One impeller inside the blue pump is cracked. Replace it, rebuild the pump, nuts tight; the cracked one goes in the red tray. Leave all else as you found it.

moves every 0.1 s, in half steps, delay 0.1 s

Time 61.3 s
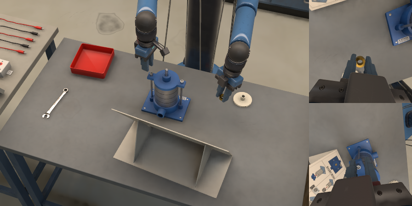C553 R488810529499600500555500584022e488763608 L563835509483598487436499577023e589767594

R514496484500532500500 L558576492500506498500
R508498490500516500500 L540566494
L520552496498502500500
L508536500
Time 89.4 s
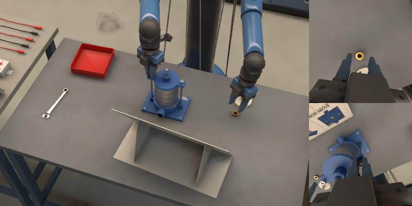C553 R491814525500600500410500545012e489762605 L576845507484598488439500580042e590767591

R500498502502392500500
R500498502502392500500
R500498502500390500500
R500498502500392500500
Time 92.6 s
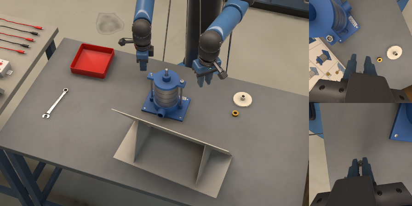C553 R481852564500600501494501400012e488767639 L538813513499600504596500526022e578764580

R500540502 L430472507494574500500
R500524502 L428476507494570502500
R500510500500500500500 L440488506496552502500
R500502500500500500514 L460502504498532500500
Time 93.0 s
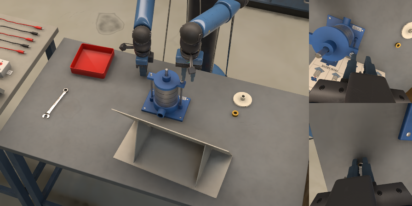C553 R481858564500600500491500400012e488767637 L523808514500600500597500476022e571762577

L480506502500514500500
hold
hold
hold
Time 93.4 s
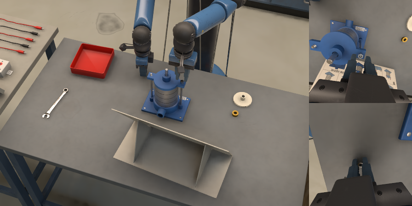C553 R481858564500600500491500400023e488767637 L521809515501600500595499470022e570761577

hold
hold
hold
R500488500 L500514500
R502474500 L502528500
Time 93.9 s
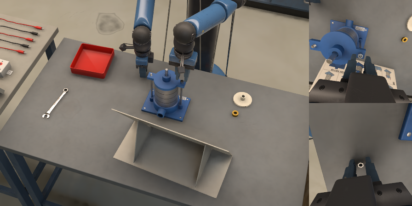C553 R481857564500600500491500400026e488767638 L520810514500600500595500470022e570761577

R502458500 L502530502
R500448502 L500524502
R500456502 L500512502
R500470500
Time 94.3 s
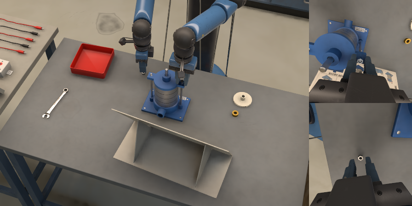C553 R481847564500600500491500400026e489767641 L521815515500600500595500470022e570761577

R500486500
hold
hold
L500500500500500500478
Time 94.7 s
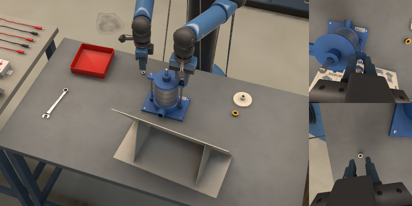C553 R481846564500600500491500400026e489767641 L521815515500600500595500470022e570761577

hold
hold
hold
hold
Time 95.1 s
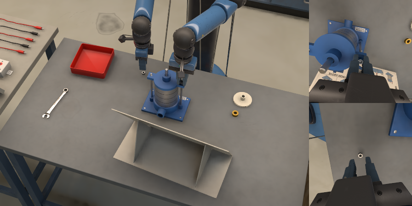C553 R481846564500600500491500400026e489767641 L521815515500600500595500470012e570761577

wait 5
L502498498
hold
hold
L502498498500452500500
L502498498500404500500
L502498498498386500500
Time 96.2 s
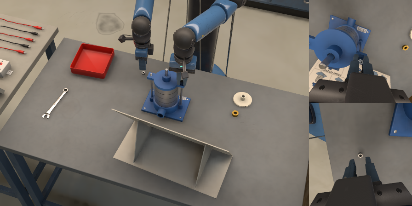C553 R481846564500600500491500400026e489767641 L521815515500600500600500495012e570761577

L502498498498384500500
L502498498500384500500
L502498498500384500500
L502498498500384500500
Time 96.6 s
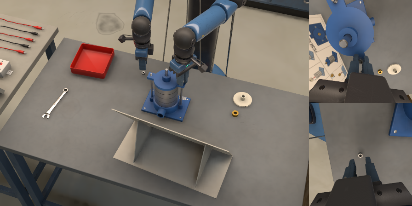C553 R481846564500600500491500400026e489767641 L521815515500600500559500580012e570761577

L502498498500386500500
L502498498500386498500
L502498498500384498500
L502498498500384500500
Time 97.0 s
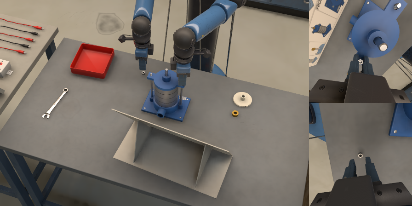C553 R481846564500600500491500400026e489767641 L521815515500600500487500599012e570761577

L502498498500384500500
L502498498500384500500
L502498498500384500500
L502498498500384500500
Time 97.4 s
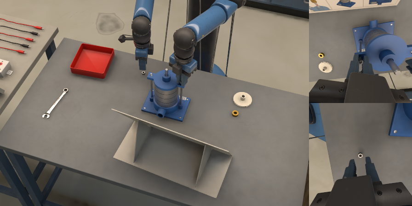C553 R481846564500600500491500400026e489767641 L521815515500600501416500554012e570761577

L502498498500384500500
L502498498500384500500
L502498498500384498500
L502498498500384498500
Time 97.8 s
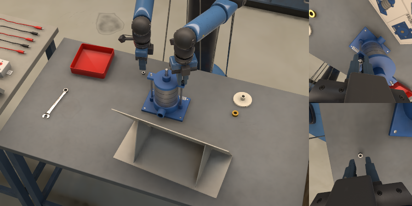C553 R481846564500600500491500400026e489767641 L521815515500600501409500459012e570761577

L502498498500384500500
L502498498500386500500
L502498498500386500500
L502498498500384498500
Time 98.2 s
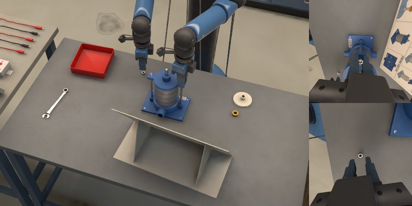C553 R481846564500600500491500400026e489767641 L521815515499600500463500407012e571761577

L502498498500384498500
L502498498498384498500
L502498498498392500510
L502498498500432500509
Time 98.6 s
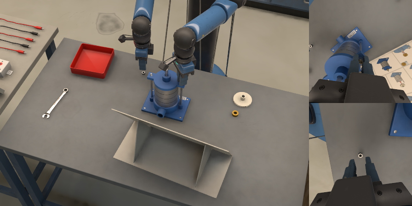C553 R481846564500600500491500400026e489767641 L521815515499600500556500417012e571762577

hold
hold
L500498500498508500500
L500500500498548500500
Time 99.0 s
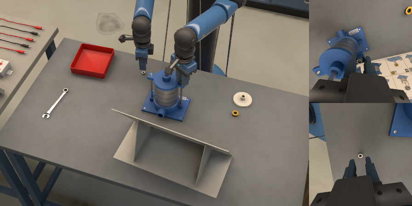C553 R481846564500600500491500400026e489767641 L521815514499600500562500421021e571761577

L500500502500590500500
L500500502500610500500
L500500500500614500500
L500500500500612500500
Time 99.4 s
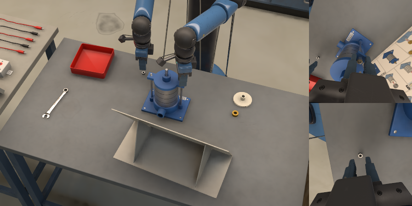C553 R481846564500600500491500400026e489767641 L521815515499600500500500400021e571762577

L500500500500614500500
L500500500500614500500
L500498500500612500500
L500498500500612500500
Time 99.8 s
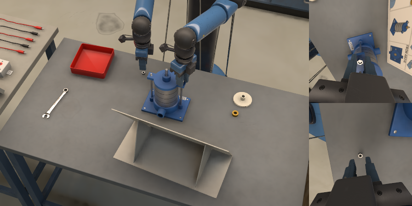C553 R481846564500600500491500400026e489767641 L521815514499600500417500444021e571761577

L500500500500614500500
L500500502500614500500
L500498500500614500500
L500500500500614500500
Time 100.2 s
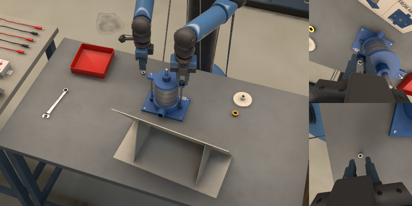C553 R481846564500600500491500400026e489767641 L521815515500600501404500528021e570761577

L500500500500612500500
L500498500500612500500
L500498500500614500500
L500500500498614500500
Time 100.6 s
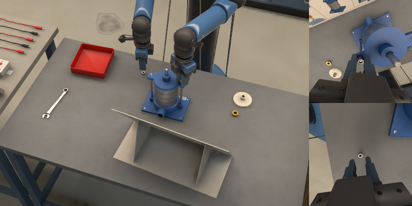C553 R481846564500600500491500400026e489767641 L521815514500600501460499591021e570761577

L500500500498614500500
L500500500500612500500
L502500500500612500500
L502500500500614500500
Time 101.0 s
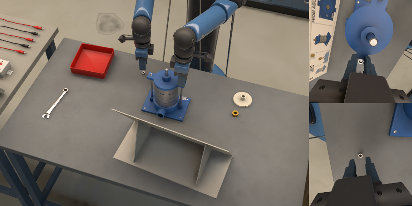C553 R481846564500600500491500400026e489767641 L521815514500600500544500590021e570761577

L500498500500614500500
L500498500500614500500
L500500502500606500479
L500500502500564500500
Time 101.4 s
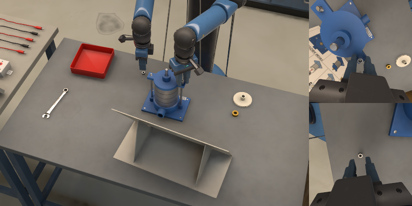C553 R481846564500600500491500400026e489767641 L521815514500600500594500535021e570761577

L500500500500522500500
hold
hold
hold
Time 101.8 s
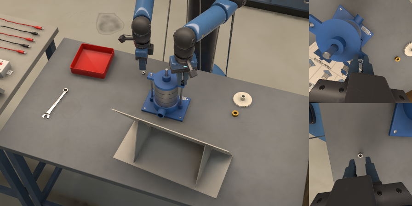C553 R481846564500600500491500400026e489767641 L521815514500600500599500517012e570761577

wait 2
L502500500500452500500
L502498500500402500500
L502498500500388500500
L502498500500388500500
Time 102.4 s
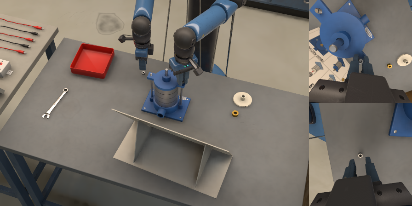C553 R481846564500600500491500400026e489767641 L521815515500600500586500551012e570761577

L500498500500386498500
L500498500500386498500
L500498500500388500500
L500498498500388500500
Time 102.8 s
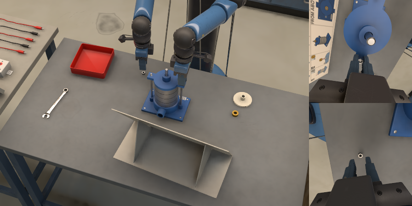C553 R481846564500600500491500400026e489767641 L521815515500600500506500600012e570761577

L500498498500386500500
L500498498500386500500
L500498498500386500500
L500498498500386500500
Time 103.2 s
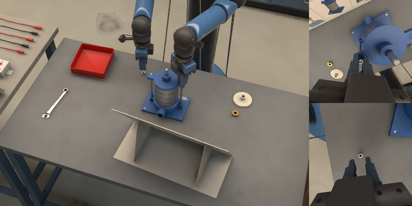C553 R481846564500600500491500400026e489767641 L521815515500600501435500576012e570761577

L500498496500386500500
L502498496500386500500
L502498496498386500500
L502498496498388498500
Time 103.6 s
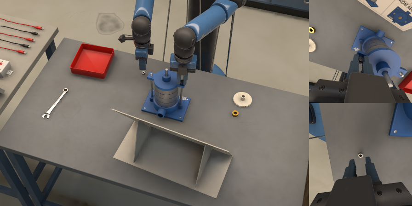C553 R481846564500600500491500400026e489767641 L521815515500600501401500488012e571761577

L502498496500388498500
L502498496500386500500
L504498496498386500500
L504498496498386498500
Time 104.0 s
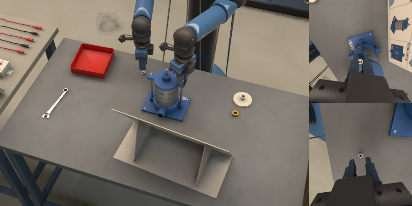C553 R481846564500600500491500400026e489767641 L520815515499600501445500416012e570761577

L504498498500386498500
L504498498500386498500
L504498498500386498500
L504498498500394498510
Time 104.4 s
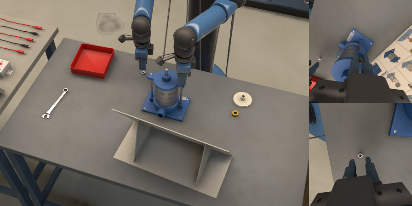C553 R481846564500600500491500400026e489767641 L520815515499600500529500404012e570761577

L504498498500434500509
hold
L504498500500498498500
hold
